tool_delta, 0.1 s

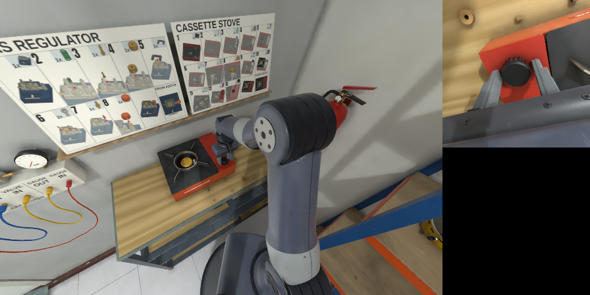R 17 584 439, 0 100 2, -87 0 -49, 48. Base. Camera 1497, 0 75 66, 100 0 0

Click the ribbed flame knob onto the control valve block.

R500500492500500500500
